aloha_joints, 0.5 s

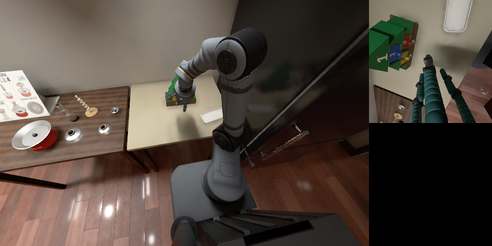R joints 22 -51 9 129 -26 34 68, 521 66 948, 29 -1 -96, -52 -84 -16, 57. Torso joints 722. Camera 8 156 1542, 54 -10 -84, -18 -98 0
[0.385, -0.891, 0.151, 2.247, -0.460, 0.585, 1.186, 0.45, 0.722]

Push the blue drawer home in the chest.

[0.380, -0.904, 0.124, 2.272, -0.457, 0.602, 1.191, 0.59, 0.722]
